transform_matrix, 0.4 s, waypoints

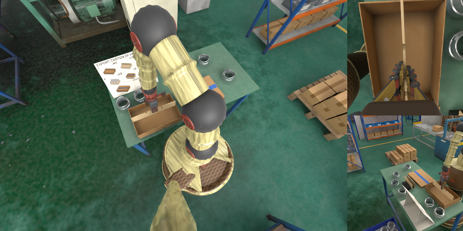R 439 1 127, 0 3 -100, 97 -23 0, 4. Base. Camera 22 155 1018, 30 -24 -92, -62 -78 0
matrix: 0.234 0.972 0.004 0.439 0.972 -0.234 0.027 0.001 0.027 -0.002 -1.000 0.127; gripper: 0.004
base: 0.000 0.000 0.000

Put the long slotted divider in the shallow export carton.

matrix: 0.234 0.972 -0.003 0.440 0.972 -0.234 0.001 0.004 0.000 -0.003 -1.000 0.107; gripper: 0.000
